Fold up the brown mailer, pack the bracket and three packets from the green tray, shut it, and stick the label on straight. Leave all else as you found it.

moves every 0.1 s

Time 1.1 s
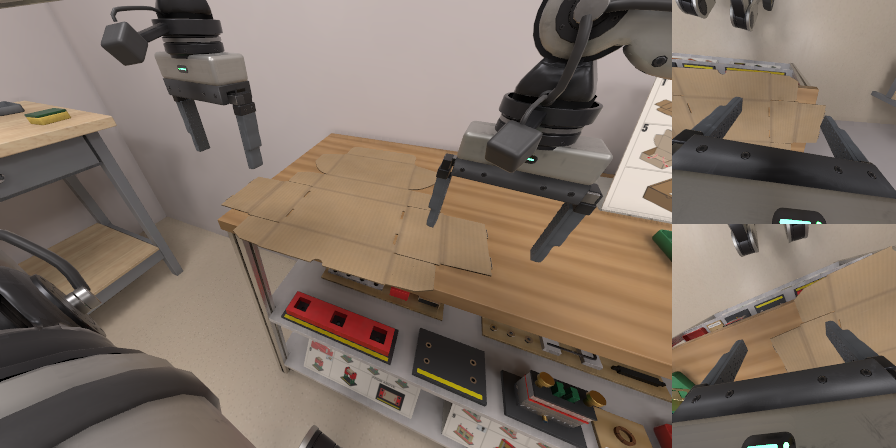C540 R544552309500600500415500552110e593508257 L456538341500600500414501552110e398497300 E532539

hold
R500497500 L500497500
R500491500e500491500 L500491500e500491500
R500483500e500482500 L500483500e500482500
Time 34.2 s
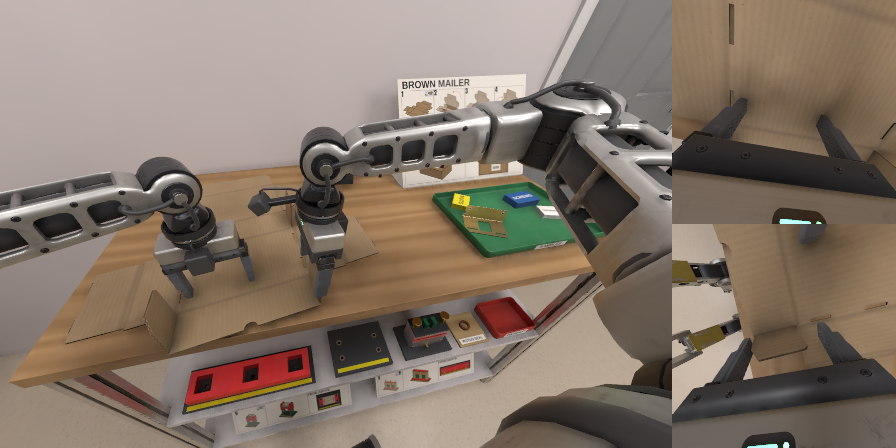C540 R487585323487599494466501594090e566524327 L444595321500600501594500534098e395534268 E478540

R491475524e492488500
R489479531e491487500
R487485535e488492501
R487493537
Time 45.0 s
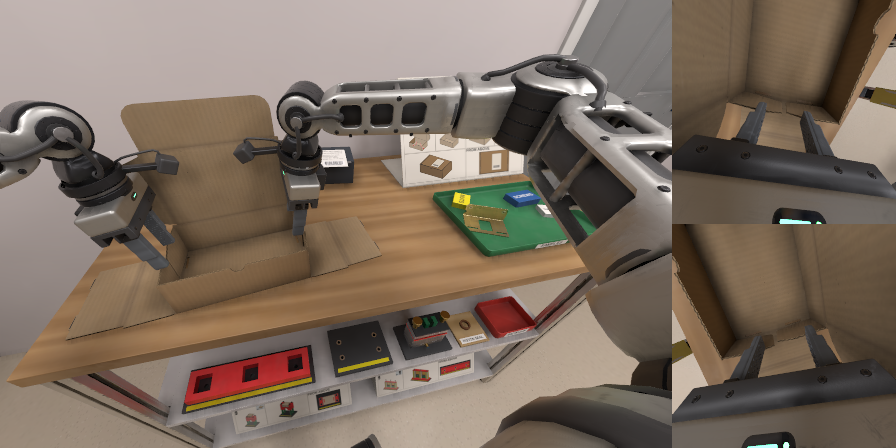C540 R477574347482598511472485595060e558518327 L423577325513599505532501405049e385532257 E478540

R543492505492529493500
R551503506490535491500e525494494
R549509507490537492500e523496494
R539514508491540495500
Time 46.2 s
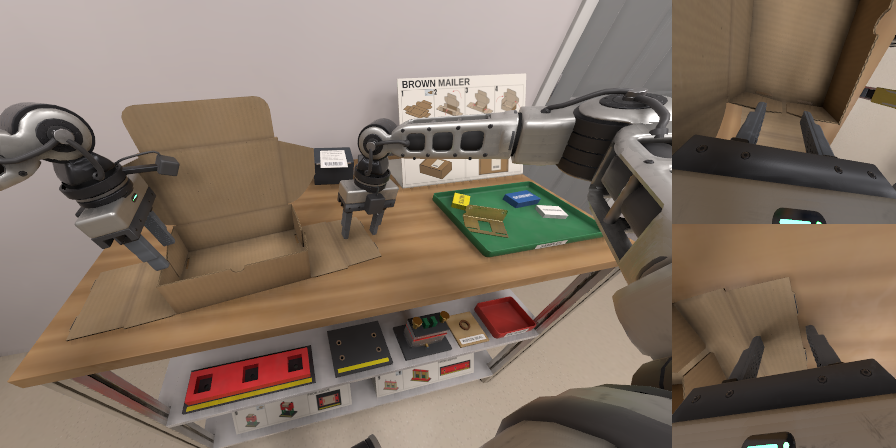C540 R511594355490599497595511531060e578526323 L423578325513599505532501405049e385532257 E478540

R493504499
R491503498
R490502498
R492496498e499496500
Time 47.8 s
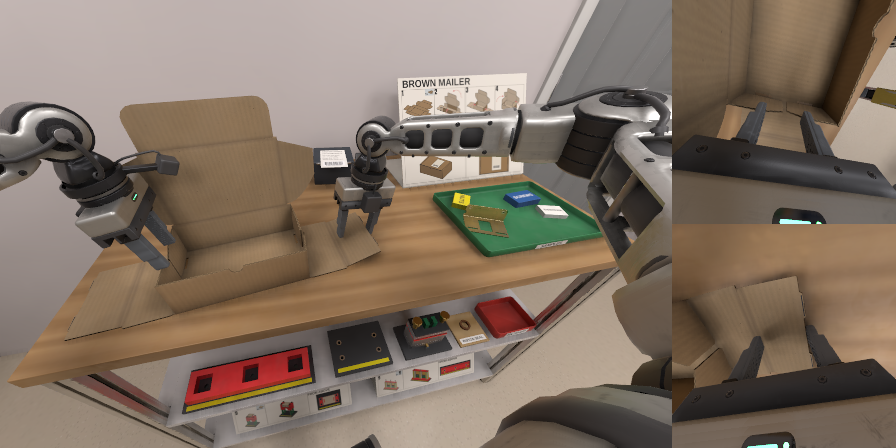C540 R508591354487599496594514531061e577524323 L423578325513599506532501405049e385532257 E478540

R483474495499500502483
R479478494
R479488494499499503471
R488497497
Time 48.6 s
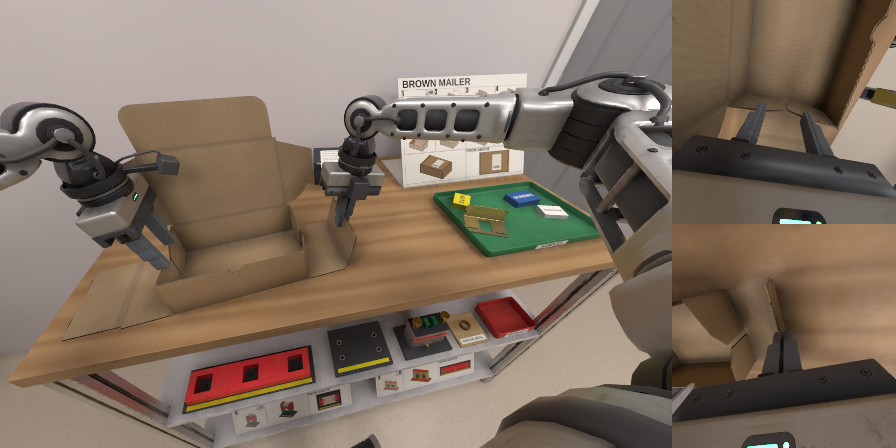C540 R500582351482598494593519531002e575522324 L423578325513599506531501405049e385532257 E478540

hold
hold
R503492502
R503482502
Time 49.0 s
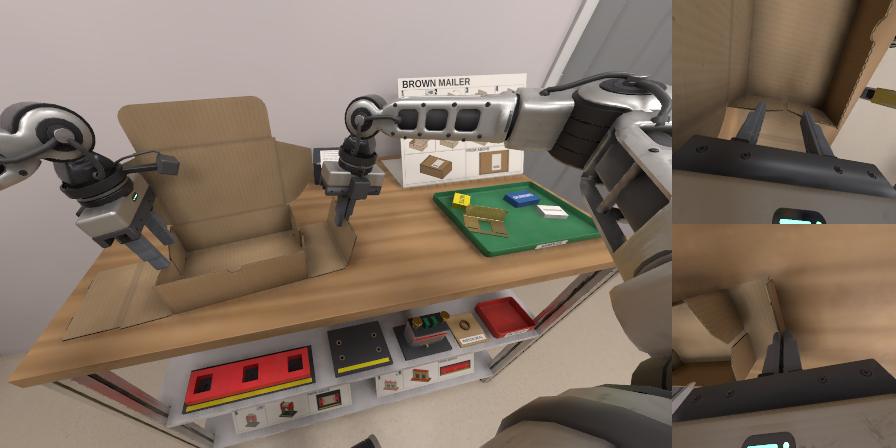C540 R500581351481598494593520531002e575522323 L423578325513599506531501405049e385532257 E478540

R498473500e495483499
R491469498e488481501
R481469495
R472472492
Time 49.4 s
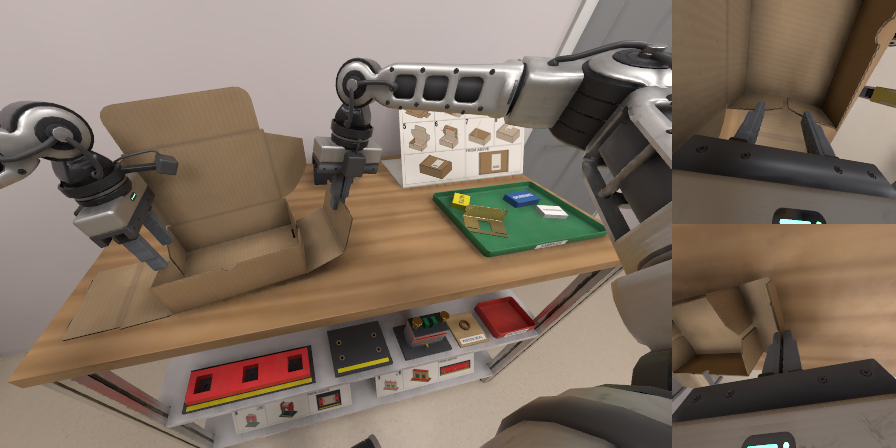C540 R497569350484599495594516531002e571515324 L423577325513599504531500405052e385532258 E478540

R466479490
R470489492
R494500500
R519510508499500501518
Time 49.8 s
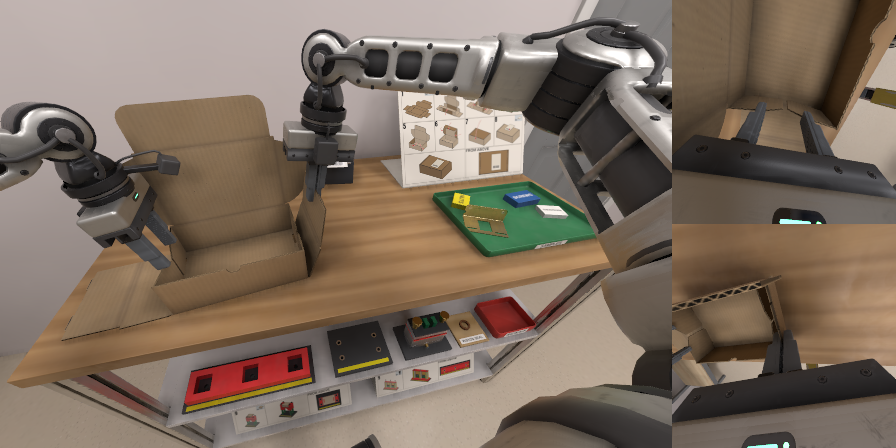C540 R488563347484599495593517531002e564512325 L423578325514599505531501405049e386532258 E478540

R529517512
R524517510
R516497506499500501500
R510477504499500503500
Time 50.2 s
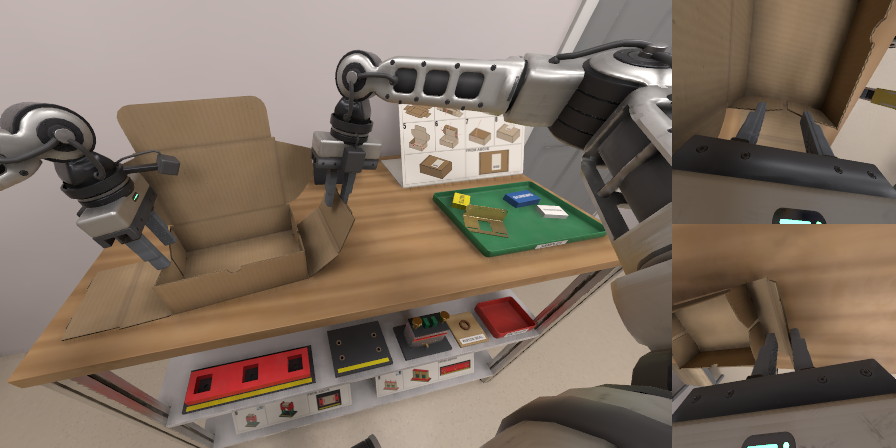C541 R498567350482598494593519531020e572515323 L423578325513599506531501405049e385532257 E478540

R505478503
hold
hold
hold
hold
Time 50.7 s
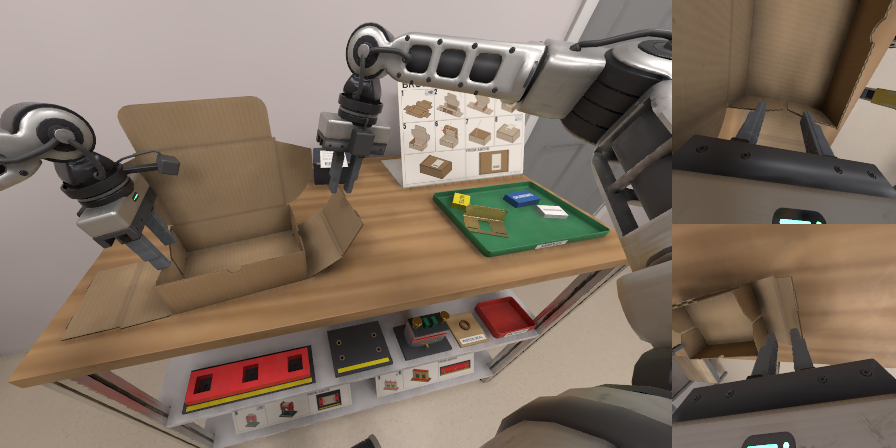C540 R499561351480598494593521531020e574514322 L423578325513599506531501405049e385532257 E478540

R516505508499500501494 L496513499
R532510514499500503500 L494513499
R534519514499500504500 L494513499
R525526510498500504500e522513491
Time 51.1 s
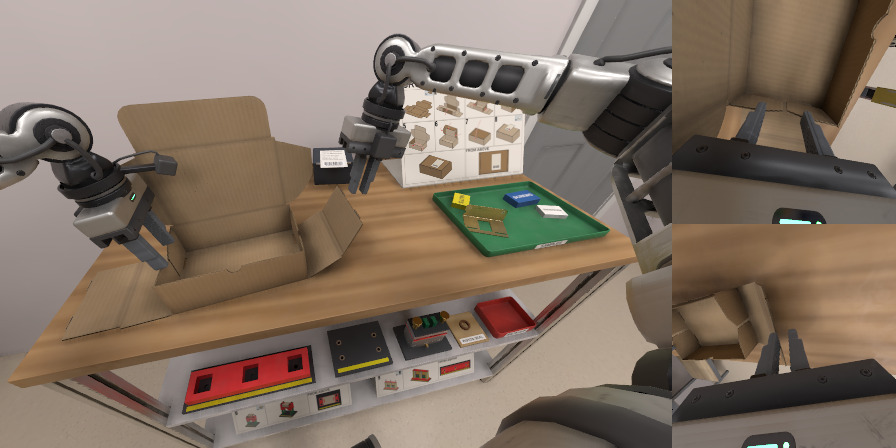C540 R510565355476597493592525531014e582518319 L422578325513599505531501405049e385532257 E478540

R516535507498500504500e515513494
R507538504498500506520
R488525498496500511500
R470507492494500517538
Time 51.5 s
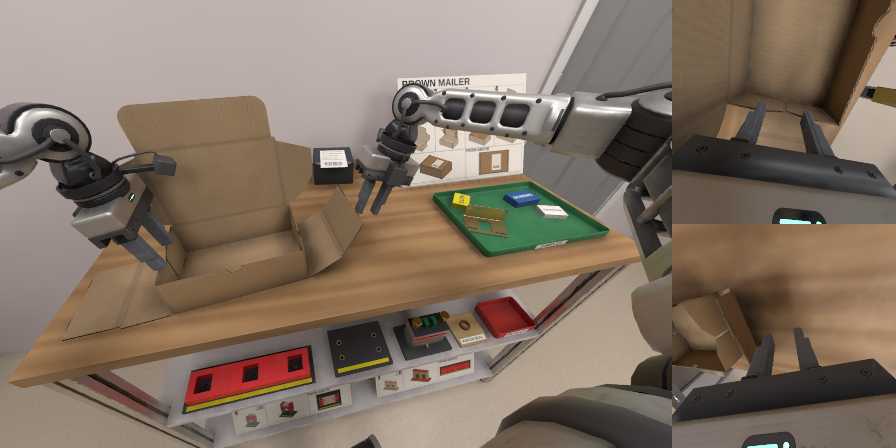C540 R512578356466593489589536529034e587524318 L422578325513599505531501405049e385532257 E478540

R463503490494500519500
R465509490494500518500
R466517489494500517500
R469519491496501515500
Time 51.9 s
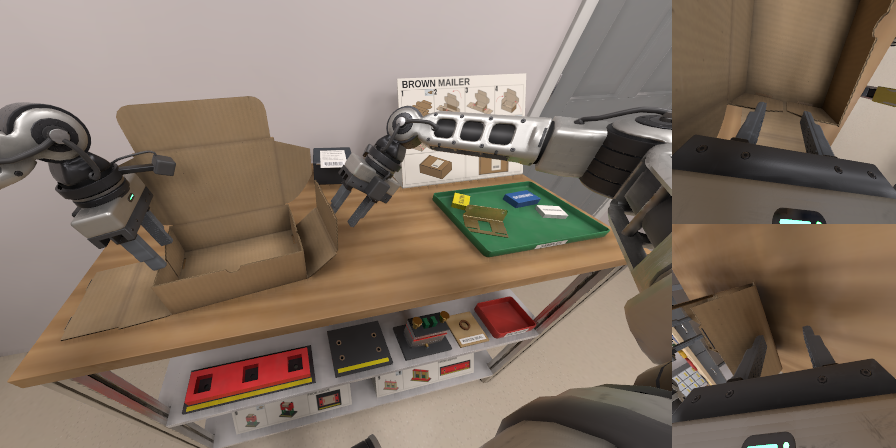C540 R498581351443580481576560525052e586531319 L422578325513599506531501405049e385532257 E478540

R472512491500503511500
R473502492505506506500
R474492492512509500500
R474489491517512494500
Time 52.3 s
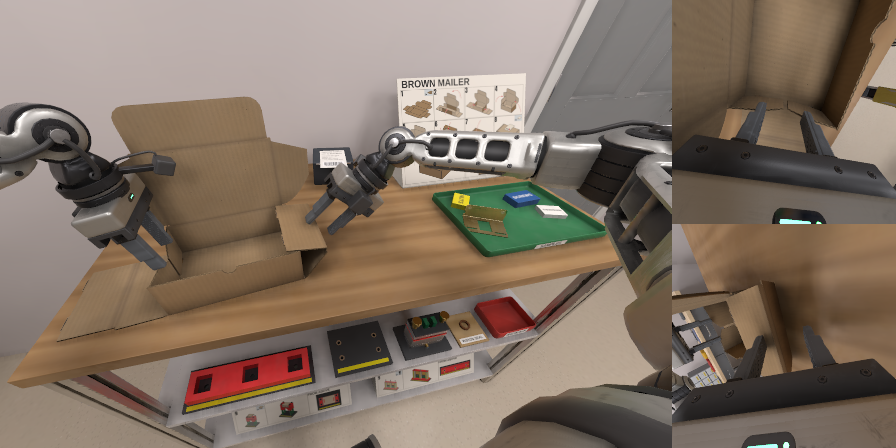C540 R488581349433573489570568523052e587532318 L421578325513599506531501405049e385532257 E478540

R473491490520512487500e478467510
R472495490521510482500e460463516
R473500492519506478500e445466518
R477504495516503476500e438471515
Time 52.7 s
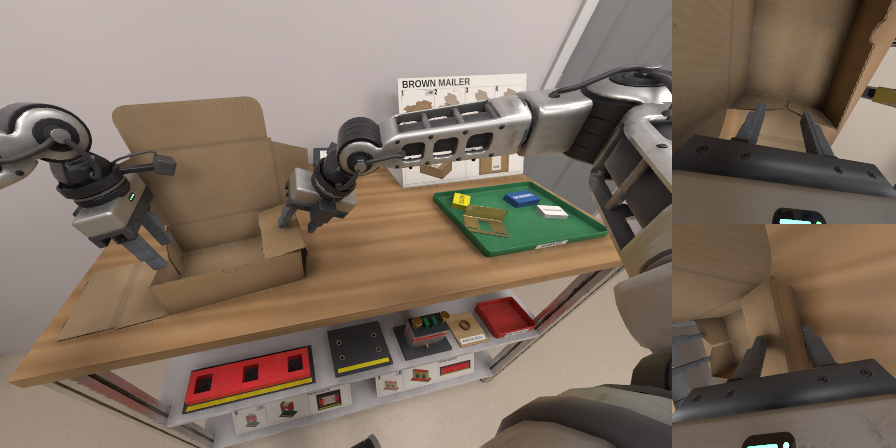C540 R476578344452585523587541529052e573518324 L422578325513599506531501405049e385532257 E478540

R487510498512502476500e444478509
R496516501509501478495
R502522503506500482500
R505524504505500486490
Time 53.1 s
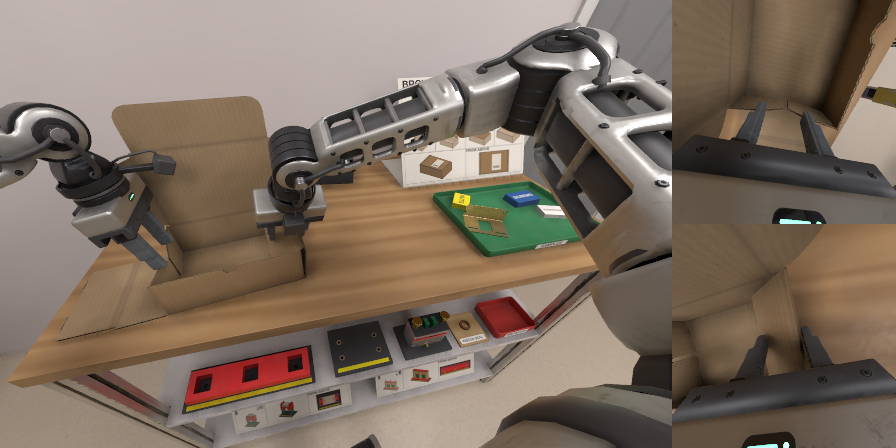C540 R473583343480591536594509532048e553512327 L422578325513599506531501405049e385532257 E478540

R506526503503500491500
R503521502
R509511505
R517503507499500499462
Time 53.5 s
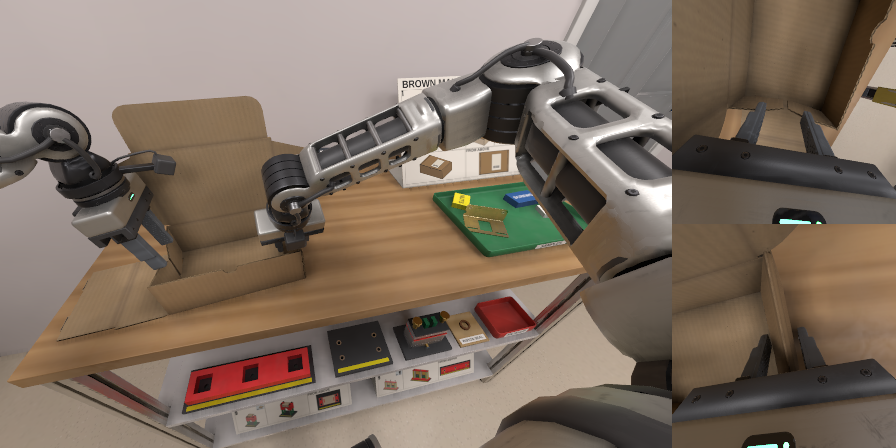C540 R475590343486591539595501532039e550515327 L422578325513599506531501405049e385532257 E478540

R517503508500501499500
hold
hold
R503500503
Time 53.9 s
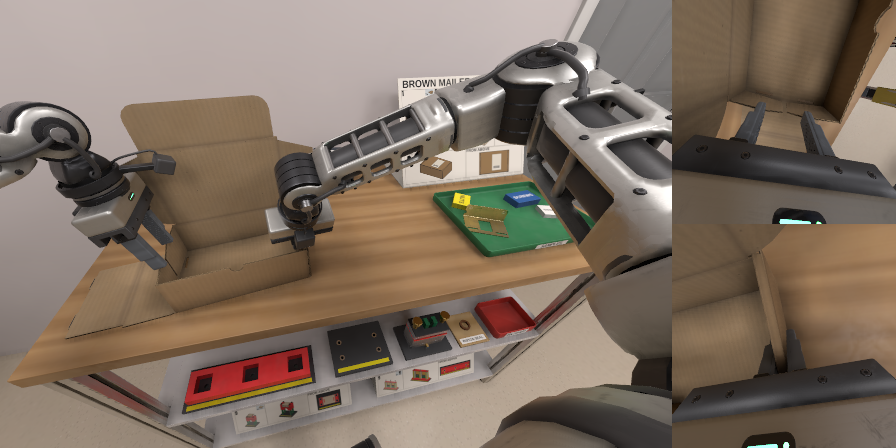C540 R478590344487591538595500532009e553515327 L422578325514599506531501405050e385532257 E478540

hold
hold
R502505503500500500507 L499507498
R501510503 L499502498
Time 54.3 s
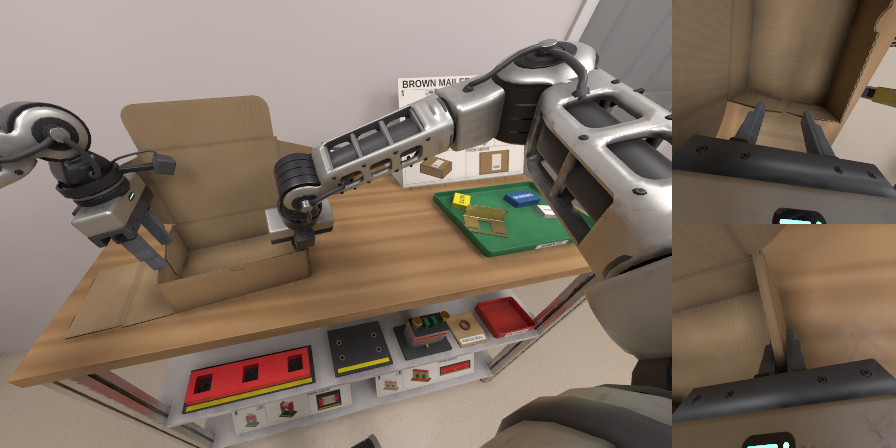C540 R478591344487591538595500532009e553515327 L422578325513599505531501405050e385532257 E478540

R502515503 L500502499
R503520503e498507502 L501502500
R503522503e498508502
R504524503e499510502
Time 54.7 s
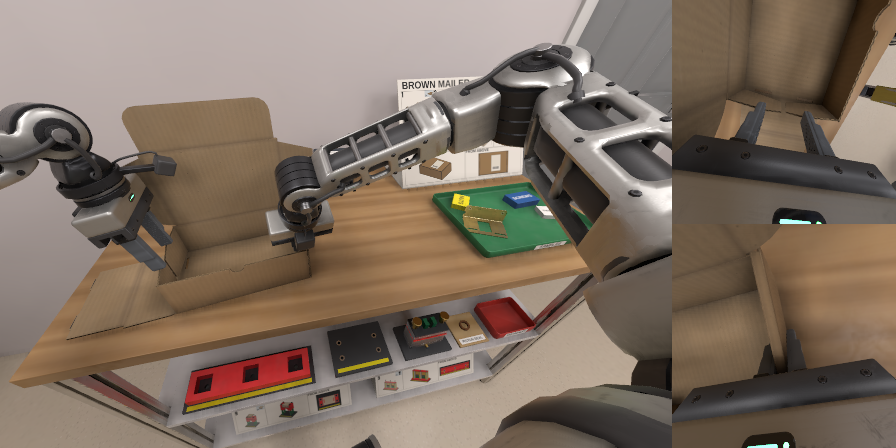C540 R478592345487592537595500532009e552516328 L422578325513599505531500405050e385532258 E478540

hold
R503522503
R503522504
hold
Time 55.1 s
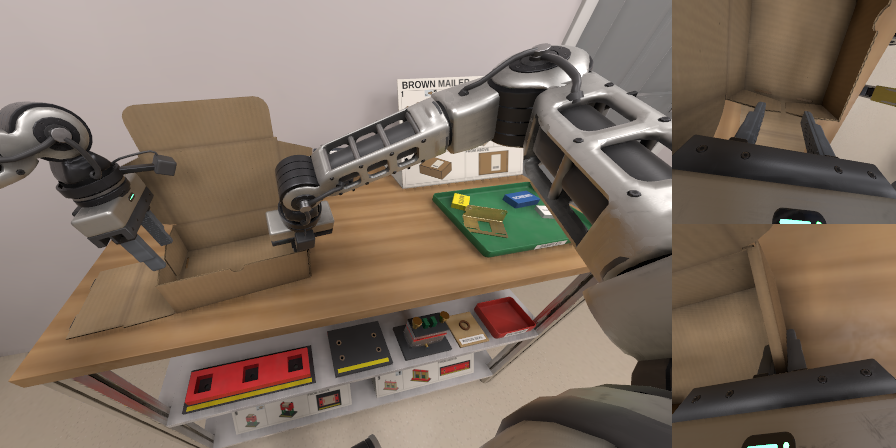C540 R478593344488593535595500532010e552516328 L422578325513599505531500405051e385532258 E478540

R503520505504500501507
R503520505
hold
hold
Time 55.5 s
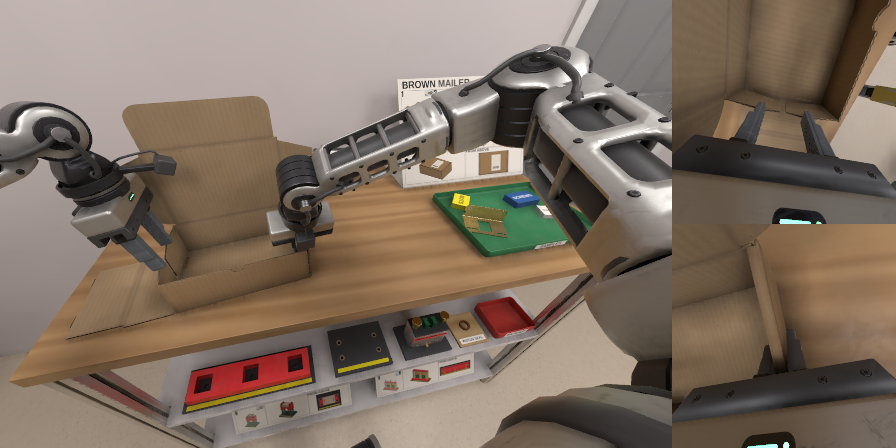C540 R478593344488593535595501532010e552516328 L422578325513599504531500405051e385532258 E478540

R500514506 L493492499499494501509
R499510506 L485484495498487502500
R498509506 L472486490497476504500
L462497486495466506500
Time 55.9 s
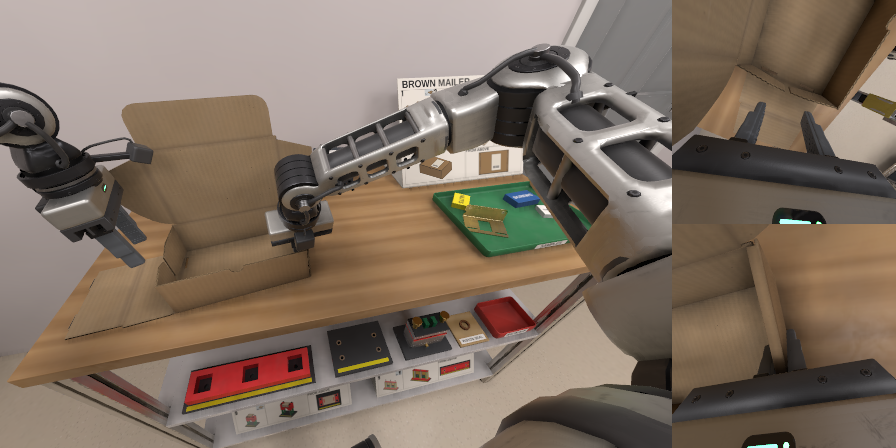C540 R478593344488593535595500532010e552516328 L413573321507600504555499417050e383529254 E478540

L459507485495462506500
L463513488495461504500
L471517492496461501500e493503487
L478520496498460498500e494505488
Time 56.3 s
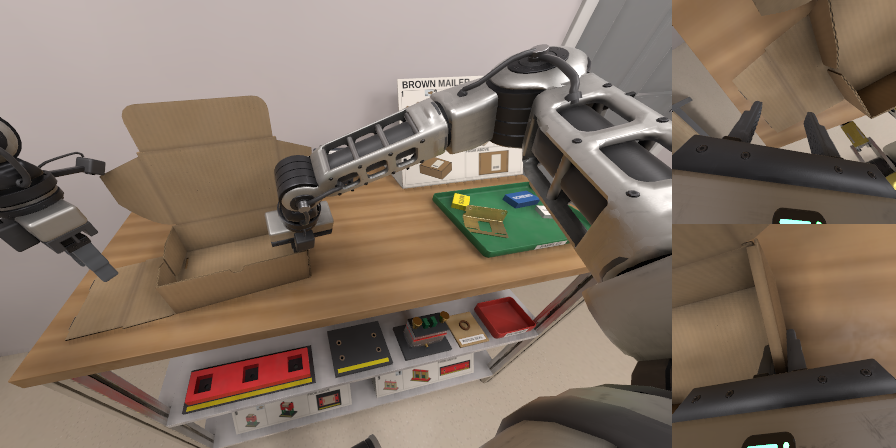C540 R478593344488593535595500532010e552516328 L399578316502600500592498461060e379530248 E478540

L482524499499460496500e495508489
L483527500499460495500
L483527501500460495500
L484526501500463496500
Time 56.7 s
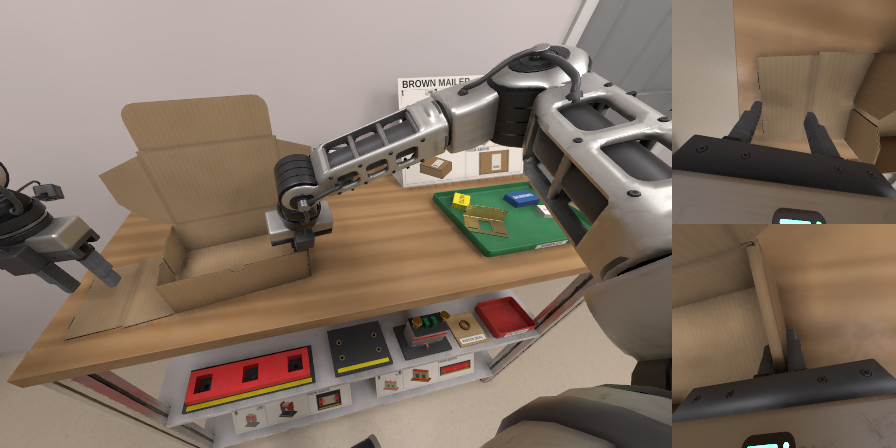C540 R478593344488593535595500532010e552516328 L392589315509600503598491519060e377534243 E478540

L491523501500477497500
L498519502
L504511503499499500500
L506504504
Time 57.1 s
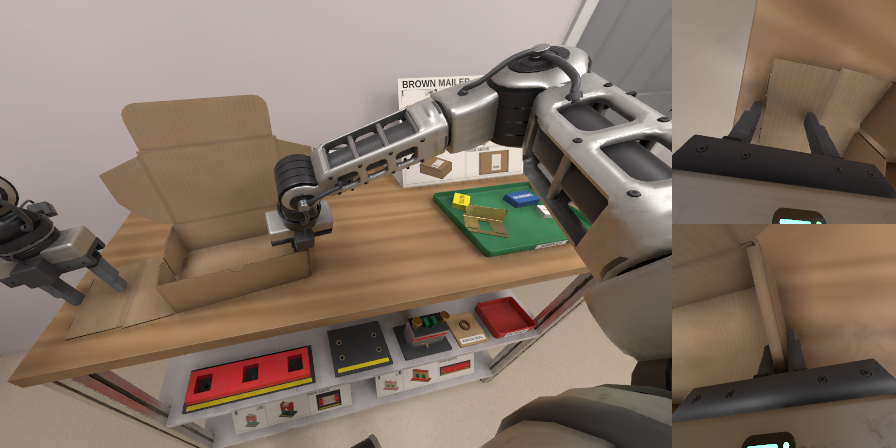C540 R478593344488593535595500532010e552516328 L391594316510599503594490533060e377537243 E478540

L507503504
L508501504
L507496503501501499500
L507488503501501498500
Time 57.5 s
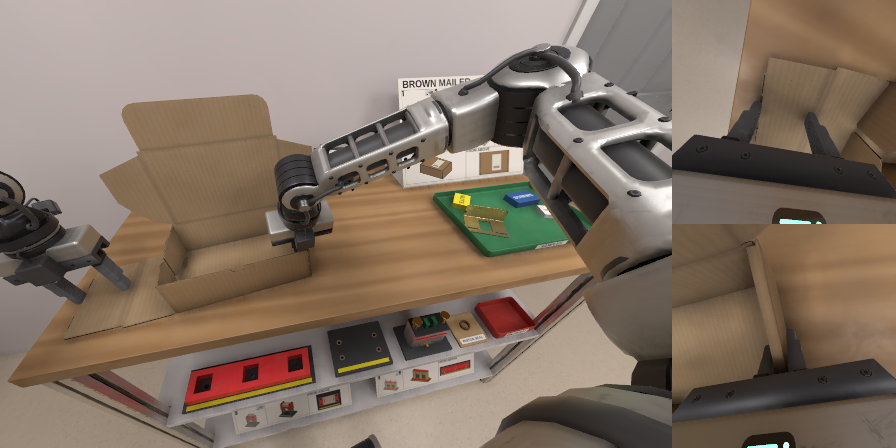C540 R479593344488593535595500532010e552516328 L393593316509600503594491533061e377537243 E478540

L511477505501501497500
L517470507501501496500
L525470510502501495500
L526478510501501495500
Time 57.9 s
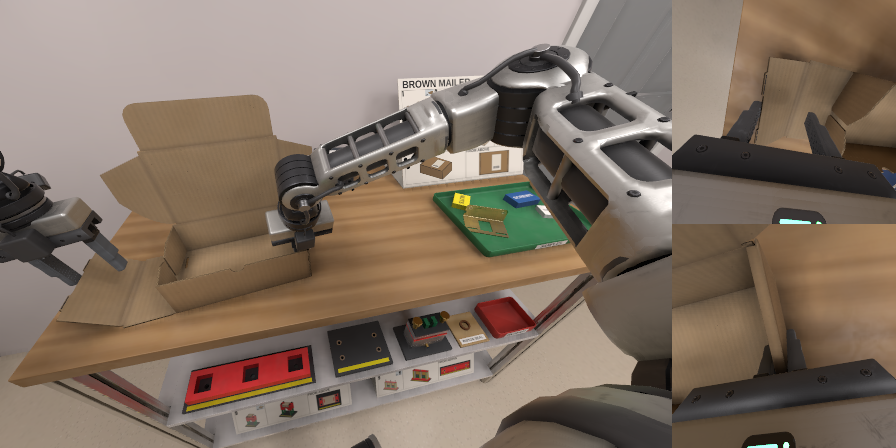C540 R478593344488593535595500532010e552516328 L398581318512599505593488533061e378533245 E478540

L504501502
L480524494500501499500
L477536493
L489533497
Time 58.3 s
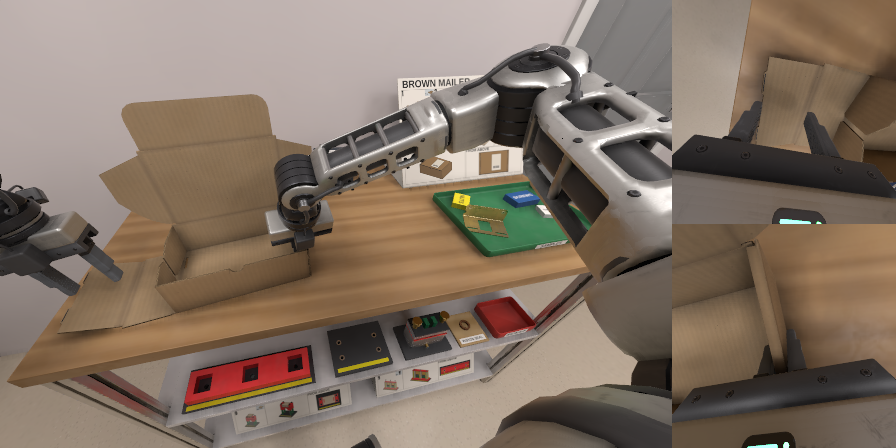C540 R478593344488593535595500532010e552516328 L392589316513599505594487533060e377535243 E478540

L502517501
L511499505
L514483507500500499500
L517475507500501497483
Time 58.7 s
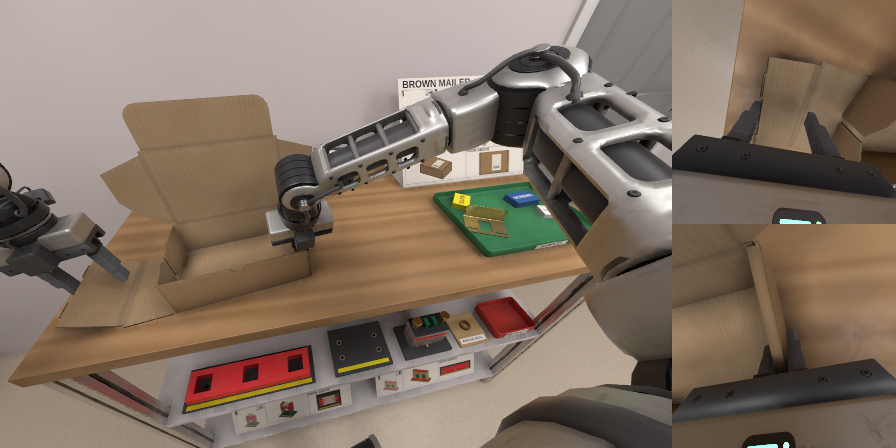C540 R478593344488593535595500532010e552516328 L395587317513599505593486533061e377536244 E478540

L520479508501501497500
L519487508501501497464
L510497505
L501504502500500499480
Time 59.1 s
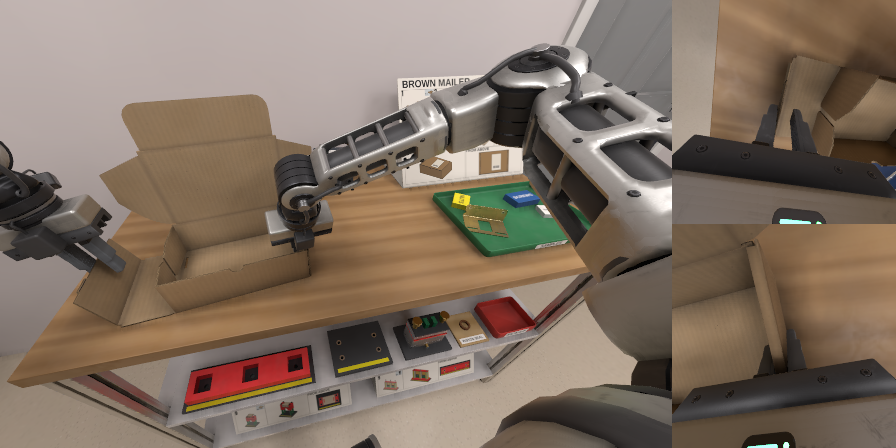C540 R478593344488593535595500532010e552516328 L401582319516599506593483532006e378534246 E478540

L498505500
hold
hold
hold
L500492501e500493501
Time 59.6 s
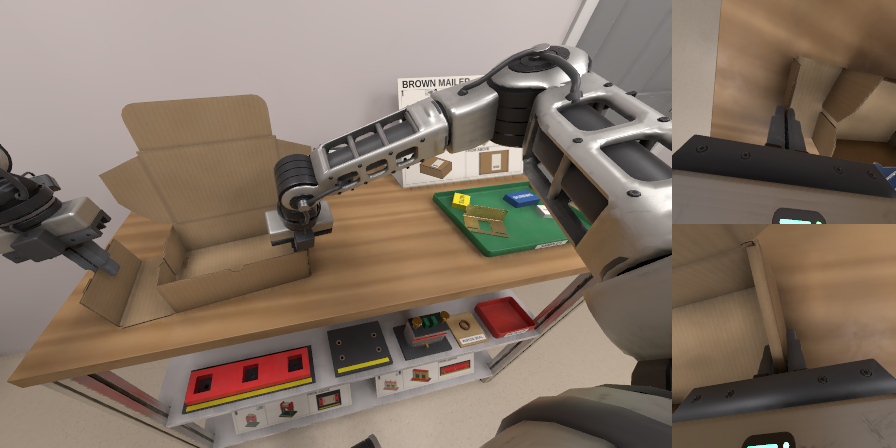C540 R478593344488593535595500532010e552516328 L400583319516599506593483532002e378534245 E478540

L500482502e500489501
L505473503e502488504
L511469505e504487507
L520469508e507485512
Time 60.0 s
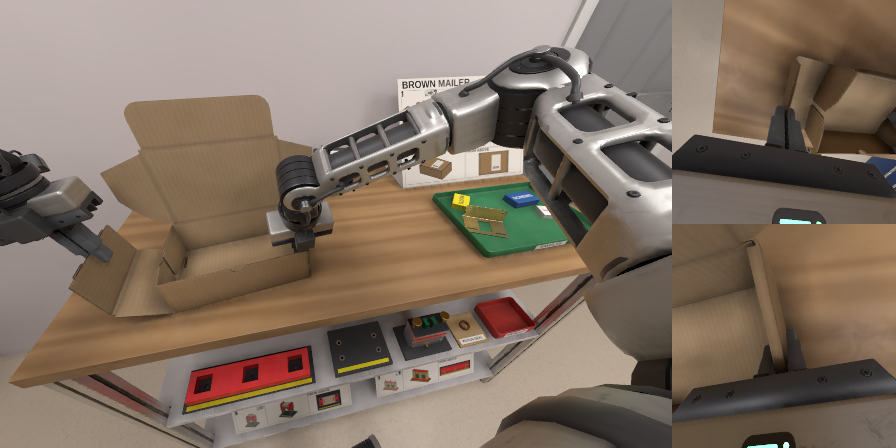C540 R478593344487593535595501533010e553516328 L403573320516599506593483533002e379530247 E478540

L527472511500501499500
R499509505 L530480512
L526488511
L504501502
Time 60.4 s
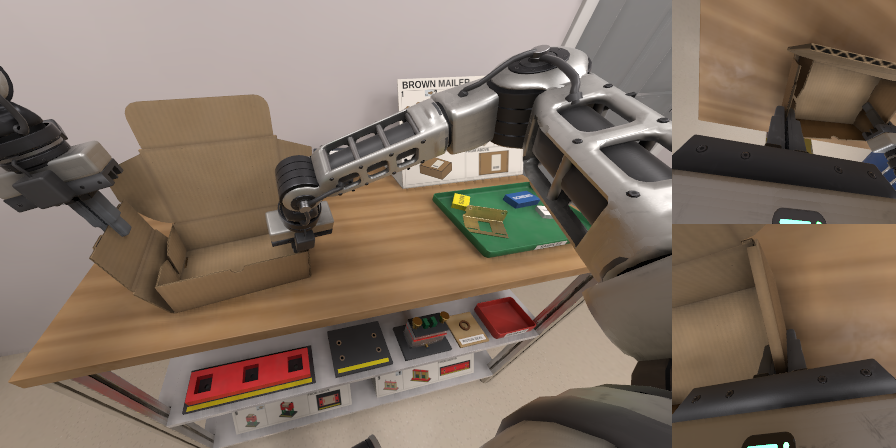C540 R478593344488593535595500532010e552516328 L413564323515599505593484532002e383525254 E478540

L480511494500501499518
L470519491
L475517493500500499500
L483497496500500498500
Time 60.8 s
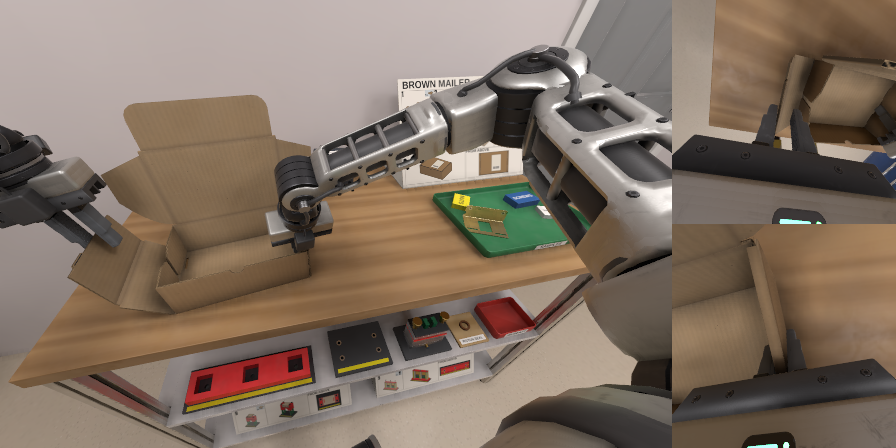C540 R478593344488593535595500533010e552516328 L405569320516598505593483532020e380528249 E478540

L488477498501500496500
L494479499
L498493500
L500500501
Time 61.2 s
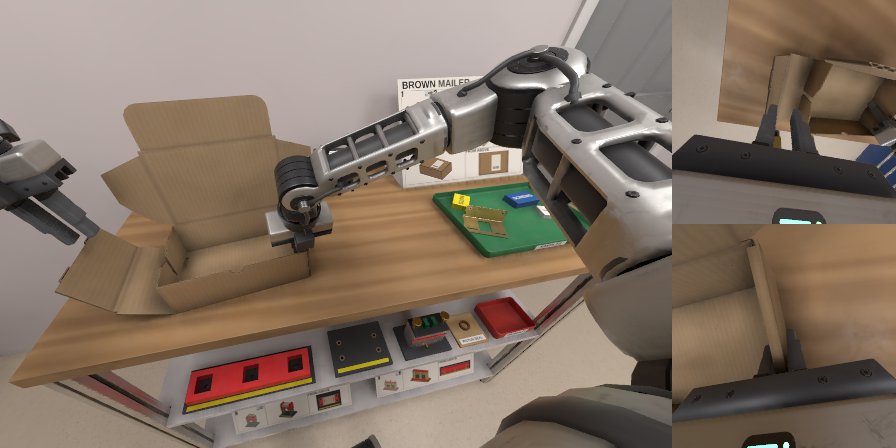C540 R478593344488593535595500532010e552516328 L402562319520598507593479532020e379526247 E478540

hold
L496502501500500500494
L481505495500500499500
L466510489501499498500
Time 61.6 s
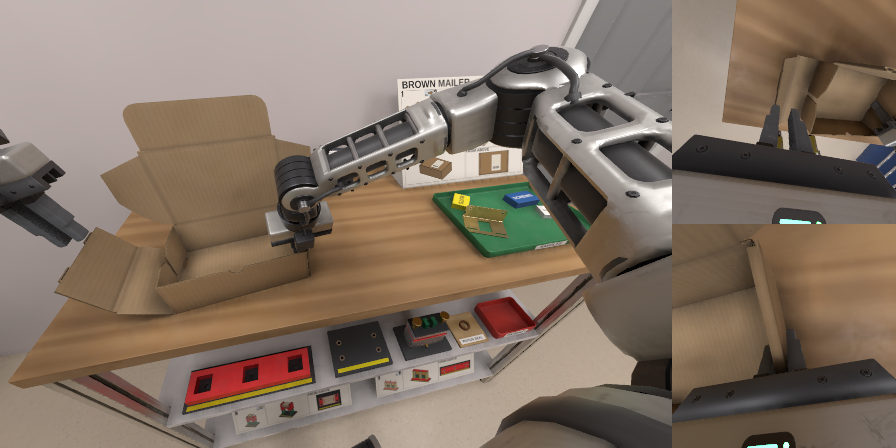C540 R478593344488593535595500532010e552516328 L397563317521598507592478532014e378526245 E478540

L464518488501499496500
L470526490501500496500
L480535494501500495500
L491539498502500493520
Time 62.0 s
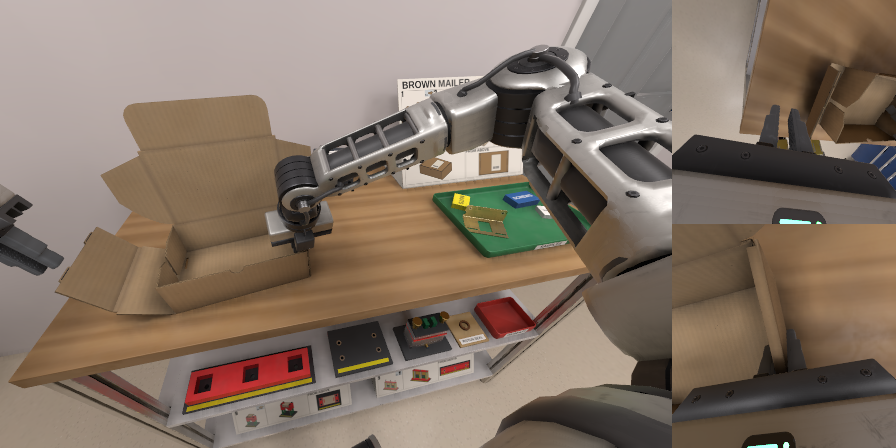C540 R478593344488593535595500532010e552516328 L386575313528596509590471532016e375532238 E478540

L511526505504500488500
L528508512506500484521
L535503514507500482500
L534508513506500482500
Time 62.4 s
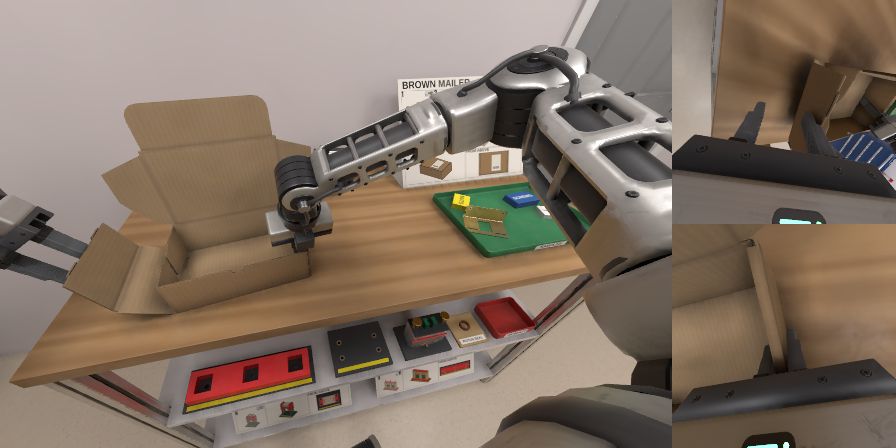C540 R478593345488593535595500532010e552516328 L397579317549585517581448528052e375538236 E478540

L535518513505500483500
L530519512506500485500
L527512510507497491500
L527502510508494499500e497503490
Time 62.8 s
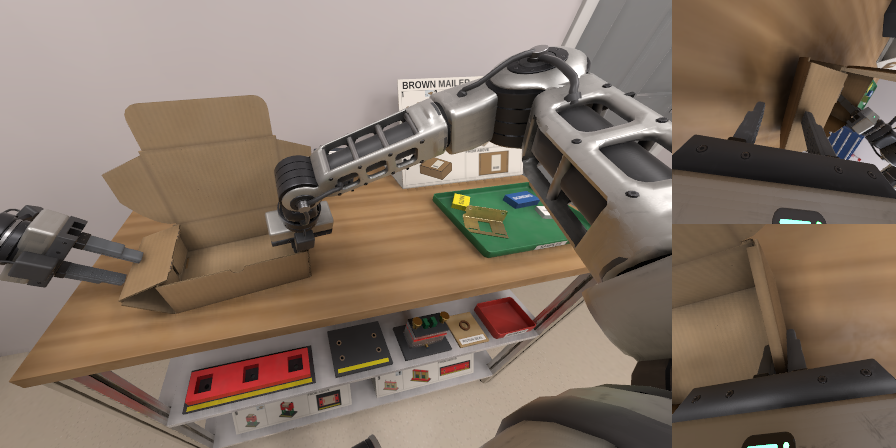C540 R478593345488593535595500532010e552516328 L409583322563573528569432524053e375545236 E478540

L526494510509490508500e494491486
L526492509509488515500e495487490
L526494509507489522500
L527495510506491527500
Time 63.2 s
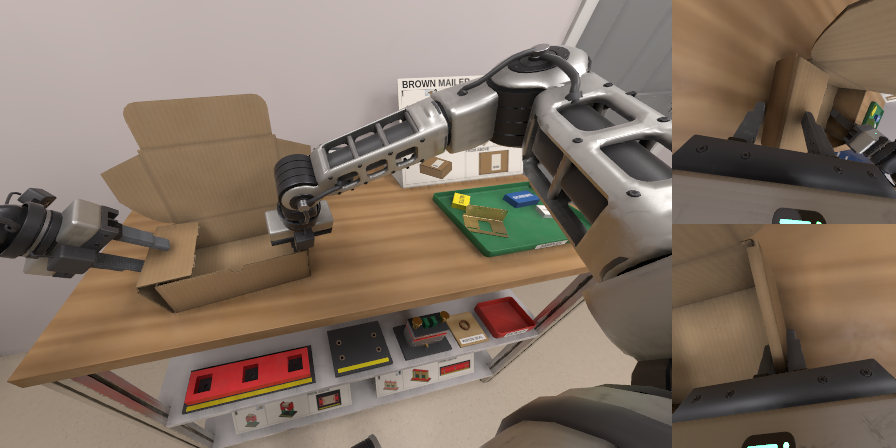C540 R478593344488593535595500532010e552516328 L420578325538581546580447528053e373540232 E478540

L526499511502494529500
L522504510498497528500
L512511507495498525500
L502517502493499522494
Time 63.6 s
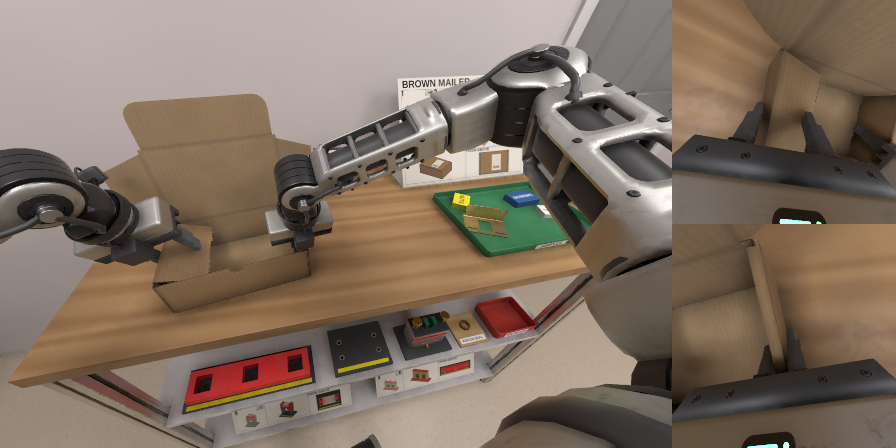C540 R478593344488593535595500532010e552516328 L427580328502590544593482533053e379534247 E478540

L497522500493500517500
L497525500495500513489
L497526500497500508500
L499524500498501502500
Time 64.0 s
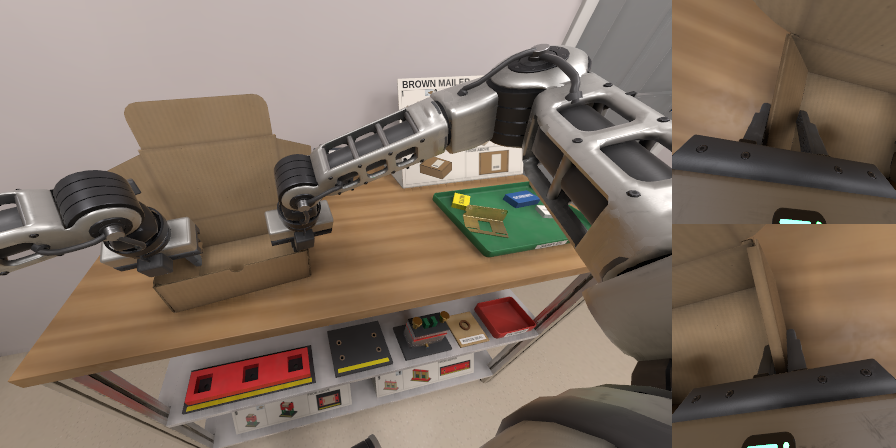C540 R478593344488593535595500532010e552516328 L426589328485591539594501533038e383534255 E478540

L491515497
L483507495499500498463
L483503496
L492502499
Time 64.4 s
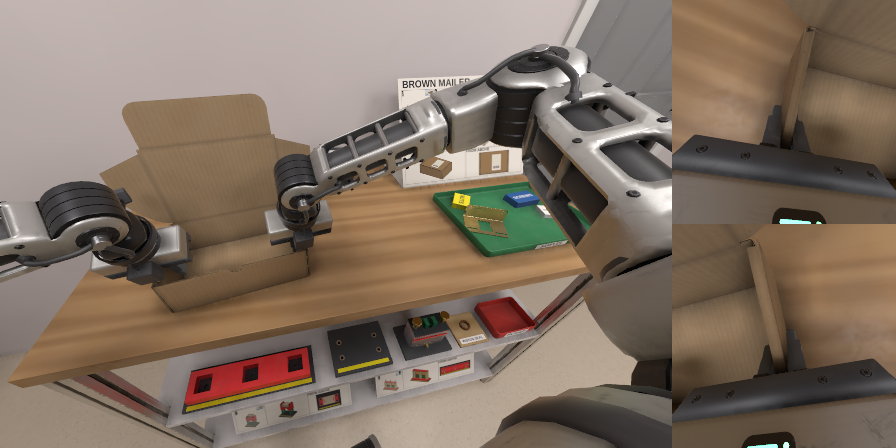C540 R478593344488593535595500532010e552516328 L422591326487591538594500533009e381536251 E478540

hold
L496501501500500500500
hold
hold
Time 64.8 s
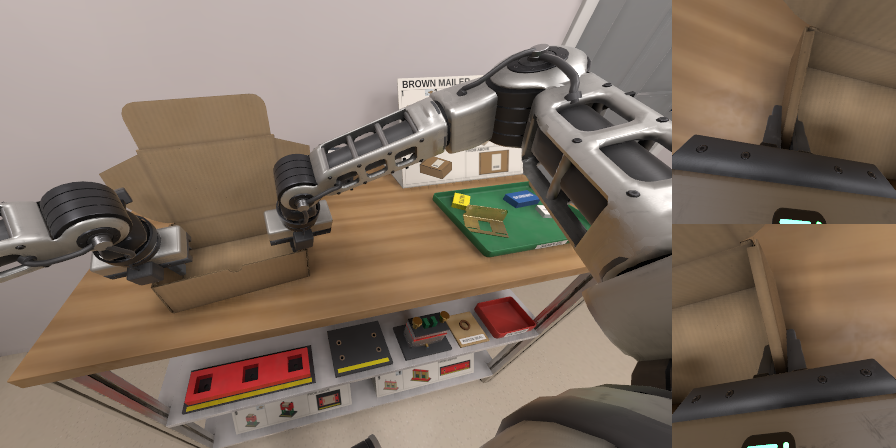C540 R478593344488593535595500532010e552516327 L422591326486591538594500533008e381536251 E478540

L497505501500500500507e500498500
L498510501
L498516501
L497520501
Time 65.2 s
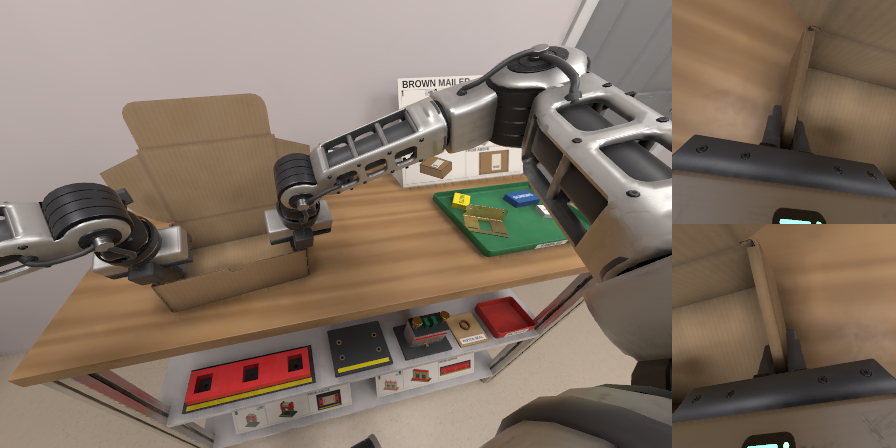C540 R478592345488593535595500532010e552516328 L422591326486591539594500533009e381535252 E478540

L496523500
L496524500
L496524500
L496523501501500500507
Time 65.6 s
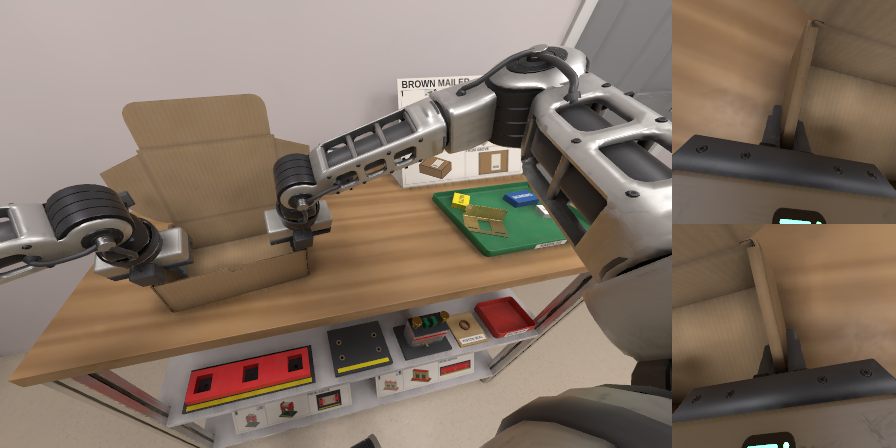C540 R477592345488593535595500532010e551516328 L422592326487592537594500533010e381535252 E478540

hold
hold
hold
hold
R499504506504500501525 L497510504502500501524
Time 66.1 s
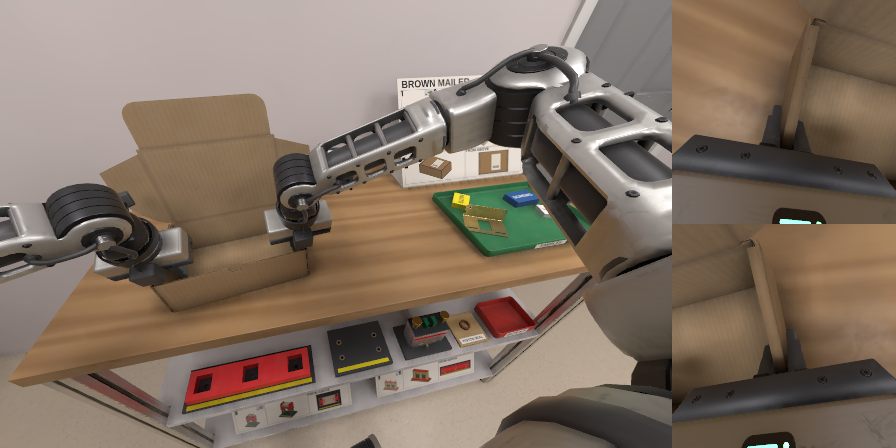C540 R477592345488593535595500532010e551516328 L422592326488592536594499533009e381535252 E478540

R498495506 L498498506
R498472507e505483496 L498477507
R500449504e511471492 L499457504504501501500
R510446503502498501500 L498447499503501501500
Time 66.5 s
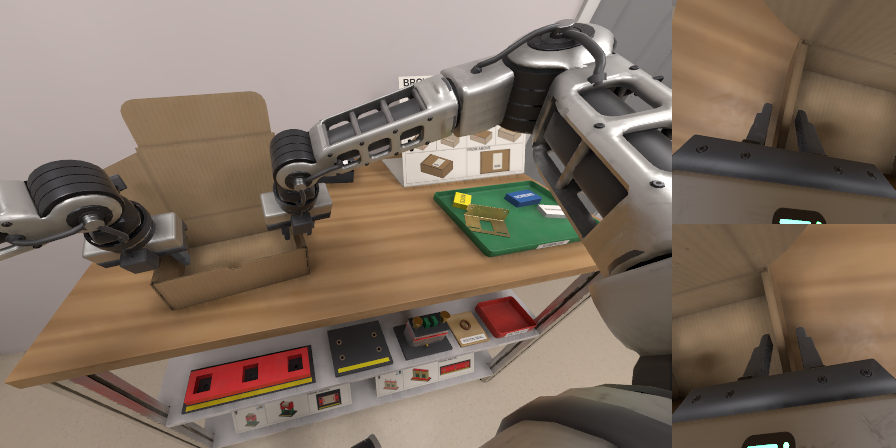C541 R478581346487592537595500532035e554510325 L422583327487592537594500533034e382531251 E478540

R522460507501495500500 L494451498501503501500
R540479515500492499500 L482459495496510503500
R553493518499489499494 L469466490492518505500
R560502518498487498500 L464469488490523505500
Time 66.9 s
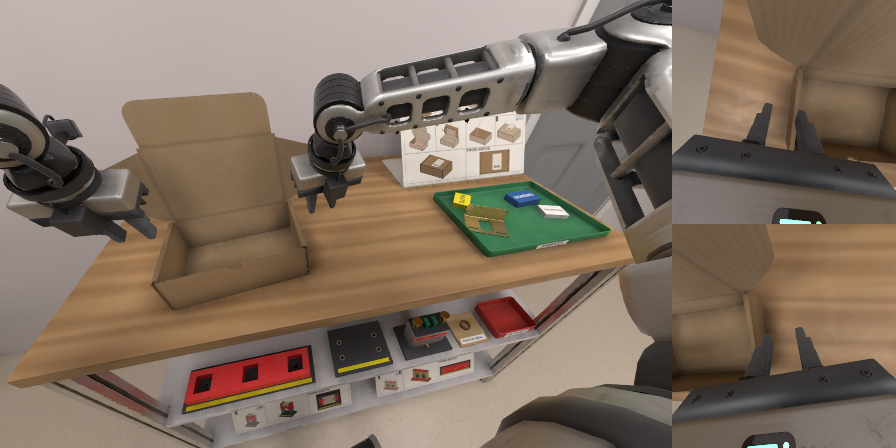C541 R493570351484592536590499543029e573508321 L414565324489593534598505519034e379523247 E478540

R561504517498487498500e558516477 L464472490490524505500
R561505515498486498500e551517474 L469475497492525504500
R561507512498484498500e547520471 L476479503495527502500
R561508511498483498500 L485484509499530498500
